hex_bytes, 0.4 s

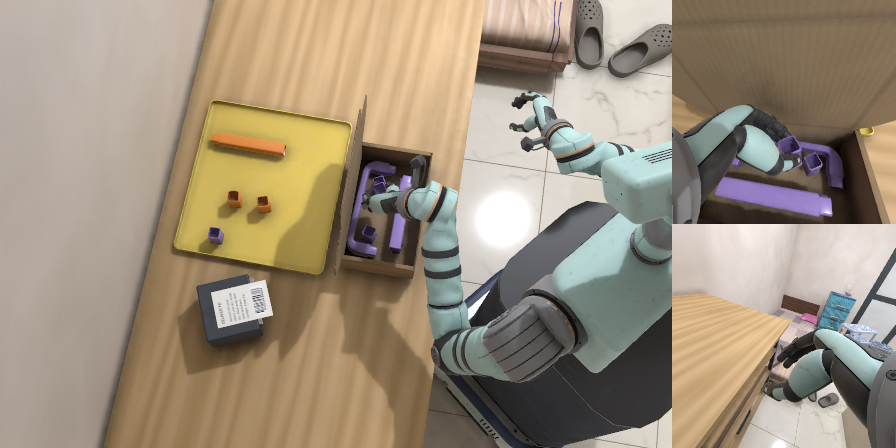R 341 1636 747, -51 83 24, 20 -15 97, 33, tips 13 16 104, 18 62 105, 4 62 105. L 58 1680 600, -3 79 61, 92 -22 33, 20, tips 12 -24 104, 18 -56 105, 4 -57 105. Base. Camera 2567, -2 95 30, 100 2 0

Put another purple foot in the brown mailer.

8008008008008008009678008008008008008008008008006B3751A1D800800800F0D800800800800800800800800800800800800
